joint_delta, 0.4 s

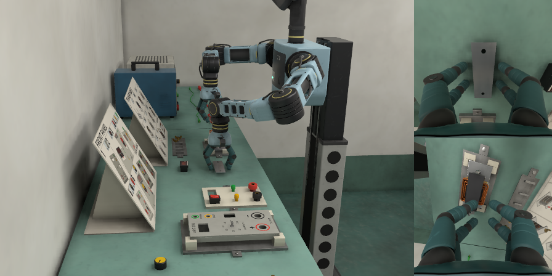R joints 85 22 -88 108 86 -91 71, 390 -13 132, 0 0 -100, 97 25 0, 18, tips 19 -16 131, 19 18 131, -19 17 131, -19 -17 131. L joints 63 63 -86 122 -111 80 60, 379 224 17, 0 0 -100, 100 -1 0, 50, tips 19 33 131, 19 -33 131, -19 -33 131, -19 33 131. Torso joints 729. Base. Camera 581 1778 635, -9 -95 -31, -100 10 1

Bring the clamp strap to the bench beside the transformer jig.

R502527498455498507228498t500500500i500498500m500498500r500501500 L501501501501501501500501i500500500m500500500r500500500 T499 B500500500
